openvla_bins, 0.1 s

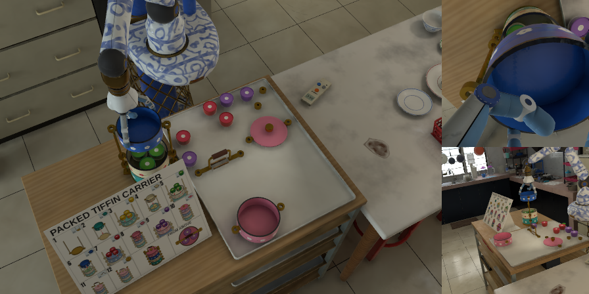R -279 -80 1433, 1 55 84, 90 36 -24, 115, tips 0 27 98, 72 39 145, -76 42 143. Base. Camera 1419, -1 -55 -84

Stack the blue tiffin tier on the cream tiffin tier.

129 131 131 128 129 130 179 128 128 128 128 128 128 128 128 128 128 128 128
